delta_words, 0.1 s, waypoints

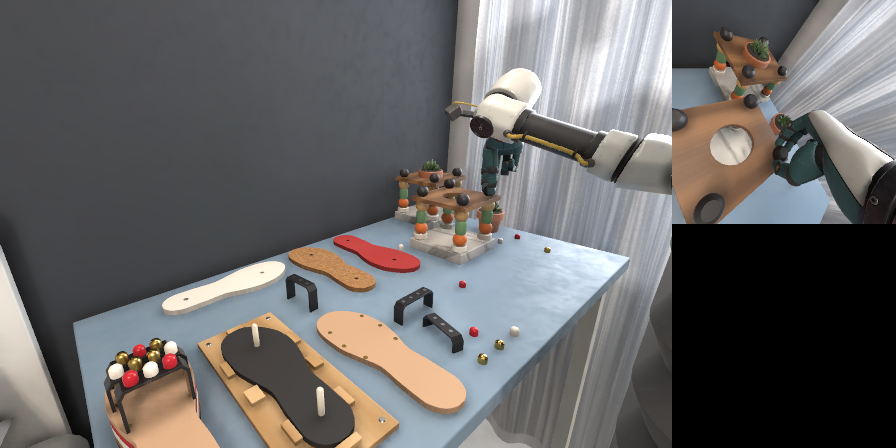R 337 201 776, 0 100 0, 34 0 94, 18, tips 14 30 124, 24 63 125, 6 63 124, -10 40 64, -21 39 57. Base. Camera 346, -1 33 94, 100 4 0

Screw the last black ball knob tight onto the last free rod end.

R left 2 away 1 cw 24 close 15t505530488i497484494m500487494r500500497l500500497 B500500500
